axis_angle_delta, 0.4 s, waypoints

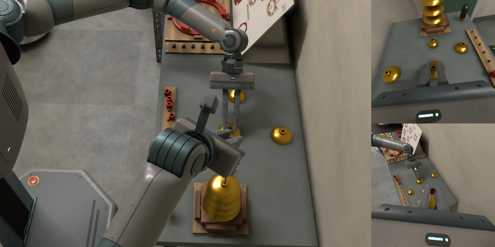R 660 -110 373, 40 58 -71, 82 -57 0, 17. L 690 141 37, 0 -71 -71, -100 0 0, 17. Base. Camera 581 -588 1134, -2 56 -83, 100 3 0

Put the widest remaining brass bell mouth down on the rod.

right position: 0.0 0.0 -0.7; rotation: 0.50 -0.86 0.09 0.2; gripper: 1.1
left position: 0.0 0.0 0.0; gripper: 1.1
base: 0.0 0.0 0.0
